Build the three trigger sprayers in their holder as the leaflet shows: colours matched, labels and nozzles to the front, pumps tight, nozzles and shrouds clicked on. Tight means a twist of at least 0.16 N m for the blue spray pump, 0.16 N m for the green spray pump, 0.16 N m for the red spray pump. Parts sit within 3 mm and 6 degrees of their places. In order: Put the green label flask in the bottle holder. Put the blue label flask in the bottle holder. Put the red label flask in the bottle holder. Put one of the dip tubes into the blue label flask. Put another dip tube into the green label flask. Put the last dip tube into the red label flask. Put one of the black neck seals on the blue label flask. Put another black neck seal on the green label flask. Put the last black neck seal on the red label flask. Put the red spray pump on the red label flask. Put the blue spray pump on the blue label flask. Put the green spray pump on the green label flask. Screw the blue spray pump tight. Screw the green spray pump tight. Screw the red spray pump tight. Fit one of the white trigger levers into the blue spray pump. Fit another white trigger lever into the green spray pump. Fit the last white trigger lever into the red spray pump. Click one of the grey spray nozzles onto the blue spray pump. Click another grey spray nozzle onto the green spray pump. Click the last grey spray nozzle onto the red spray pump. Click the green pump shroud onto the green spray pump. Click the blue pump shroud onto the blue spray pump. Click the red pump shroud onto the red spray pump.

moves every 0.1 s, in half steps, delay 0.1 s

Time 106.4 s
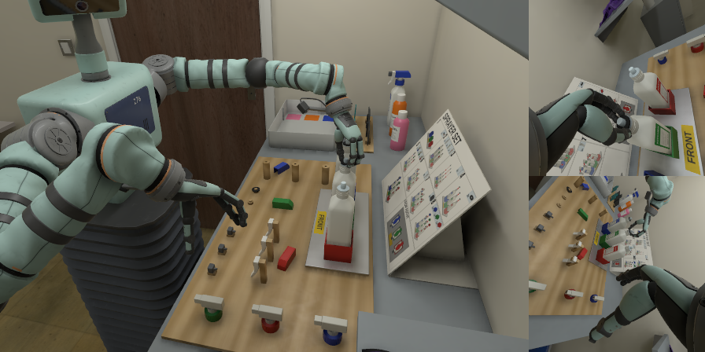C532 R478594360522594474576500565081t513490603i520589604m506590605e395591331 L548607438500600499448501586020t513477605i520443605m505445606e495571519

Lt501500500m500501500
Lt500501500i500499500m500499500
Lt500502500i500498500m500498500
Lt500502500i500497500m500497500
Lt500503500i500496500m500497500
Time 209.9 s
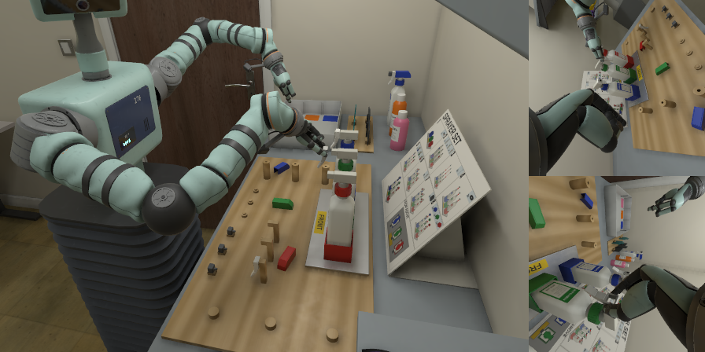C532 R534600441569571485521500598008t513524604i513552606m506537553e455590372 L518595520532594512464500593000t518463567i514460605m505463562e444550587

hold
hold
R499498499
R501498499501502499500
R506496497503504497500
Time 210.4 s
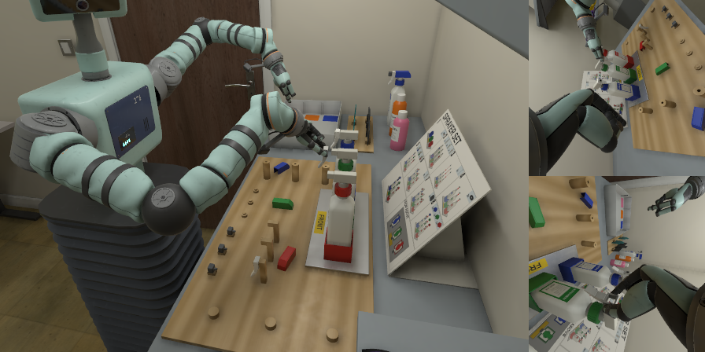C532 R534600441569571485521500598008t513524604i513552606m506537553e455590372 L518595520532594512464500593000t518463567i514460605m505463562e444550587

R509494495503504497500
R509494495
R509496495500502500500
R513496493501502501500
R514494495503500503500
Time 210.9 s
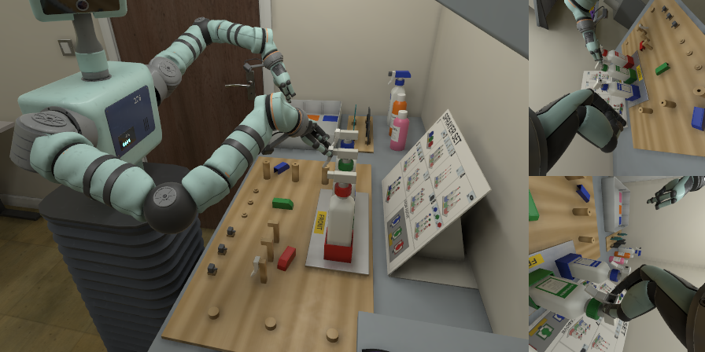C532 R538600440569571484524498597008t513524604i513552606m506537553e456589374 L518595520532594512464500593000t518463567i514460605m505463562e444550587

R516494493
R516494493500500503500
R510496496500500503500t502509498m500501499
R506496497
hold
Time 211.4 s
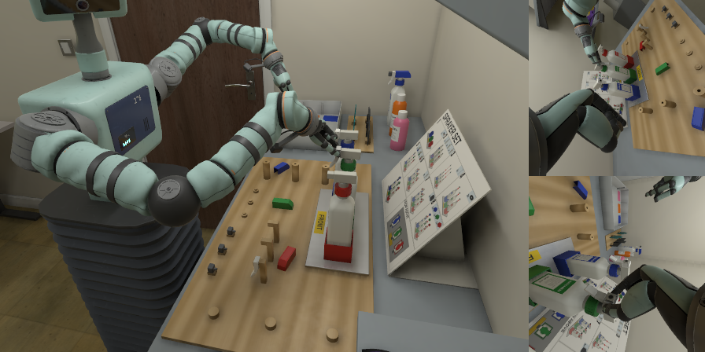C532 R542600439567573485523498597009t514524604i514552606m506538553e457588375 L518595520532594512464500593000t518463567i514460605m505463562e444550587

hold
R493498498
R489500500499502496500
R484500501499500493500
R483500502500500494500
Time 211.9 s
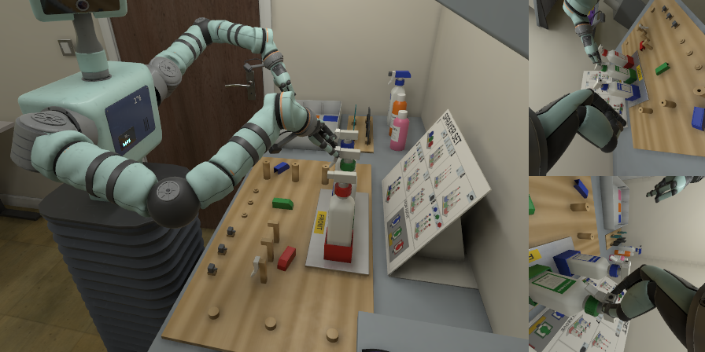C532 R540600440569571484524498597009t514524605i514552606m506538553e457589374 L518595520532594512464500593000t518463567i514460605m505463562e444550587

hold
hold
hold
hold
hold
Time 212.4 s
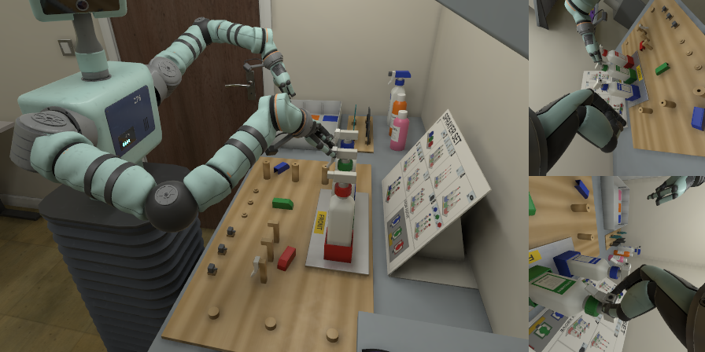C532 R540600440570570484524498597009t514524605i514552606m506538553e456590374 L518595520532594512464500593000t518463567i514460605m505463562e444550587

R496496498
hold
hold
Rt500507498i500493498
Rt500502500i500498500
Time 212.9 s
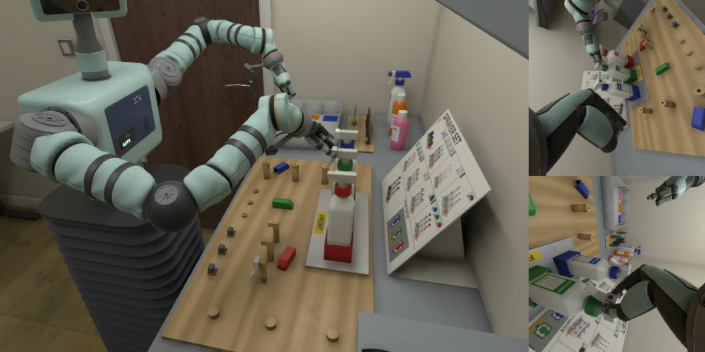C532 R539600440570570484524498597009t514524605i514552606m506538553e456590374 L517595520532594512464500593000t518463567i514460605m505463562e444550587

Rt500499500i500501500
Rt500499500
Rt500498500i500502500
Rt500498500i500502500
Rt500495500i500507500m500500501
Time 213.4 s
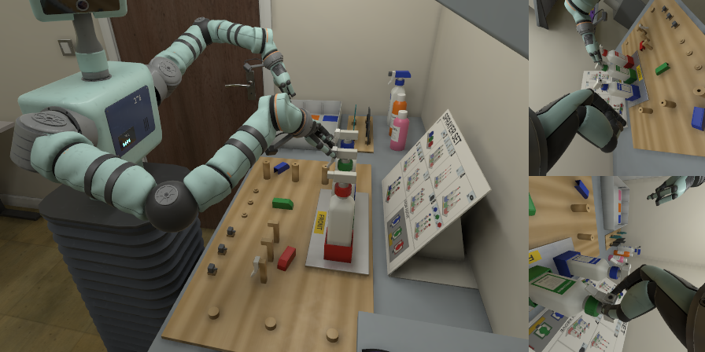C532 R539600440570570484524498597012t514522605i513554606m506538553e456589374 L518595520532594512464500593000t518463567i514460605m505463562e444550587

Rt500494500i500508500m500499505
Rm500498506
Rt499498500m500499506
Rm499500505
hold
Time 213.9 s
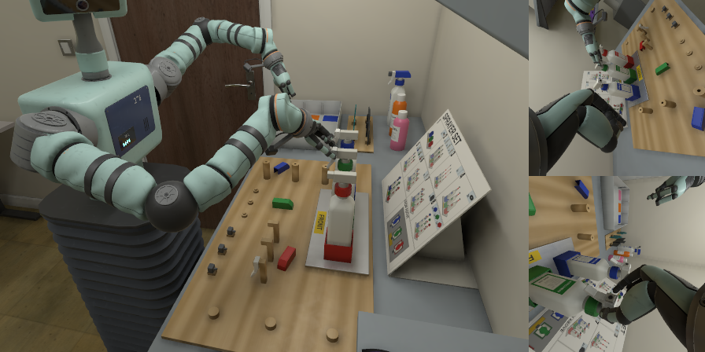C532 R539600440570570484524498597021t513516605i513562606m506537559e456589374 L518595520532594512464500593000t518463567i514460605m505463562e444550587

Rm500500502
Rm500500501
R496496498m500500501
R490492498
R484488498
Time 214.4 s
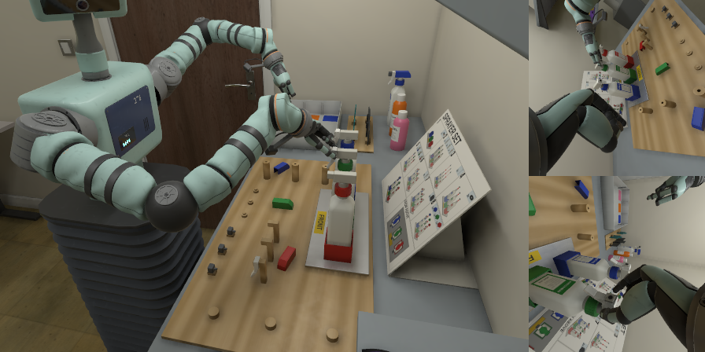C532 R539600440570570484524498597021t513516605i513563606m505537562e456589374 L518595520532594512464500593000t518463567i514460605m505463562e444550587

R468488492
R452492482
R437508466e467522454
R425526450499500501500e452534441
R421542440
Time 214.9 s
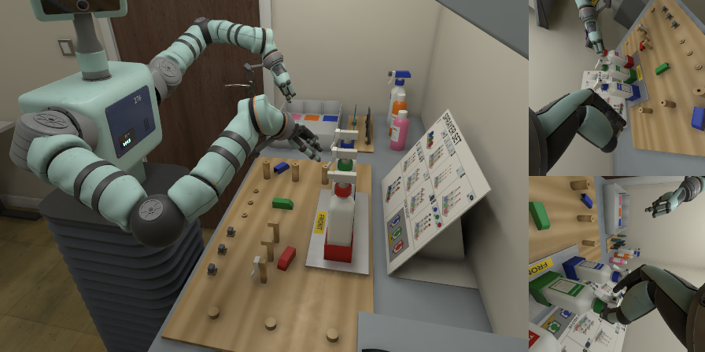C532 R527600435570570484524498597021t513516605i513563606m505537562e452592366 L518595520532594512464500593000t518463567i514460605m505463562e444550587

R421552434
R423558430
R425562430
R428564430497500503500
R428564430
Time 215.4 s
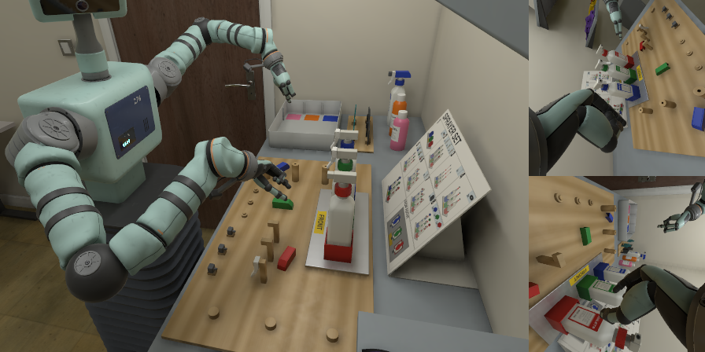C532 R505618415570570484524499597021t513516605i513563606m505537562e425603345 L517594520532594512464500593000t518463567i514460605m505463562e444550587

R431566430
R431564430e393508463
R434558436e397500471
R442550445
R459536459
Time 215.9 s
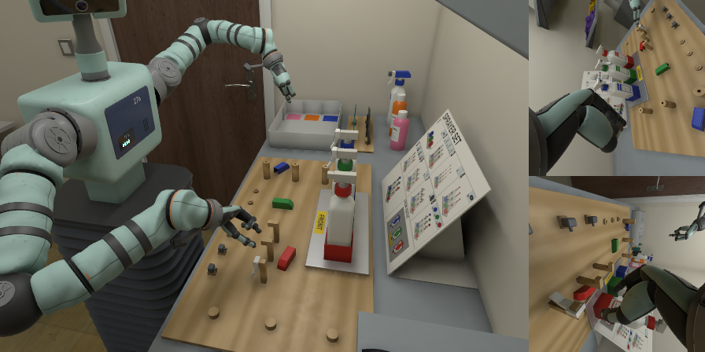C532 R488633399569570483524499597021t513516605i513563606m505537562e401604337 L517594520532594512464500593000t518463567i514460605m505463562e444550587

R472522477
R488508490
R497500497499500501500
hold
hold
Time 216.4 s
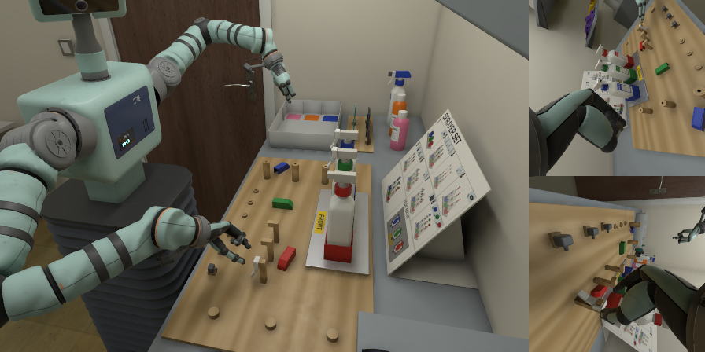C532 R484638394569571483524500597021t513516605i513563606m505537562e392602334 L518595520532594512464500593000t518463567i514460605m505463562e445550587

hold
R500502500
R506506497
R513510496
R518516496
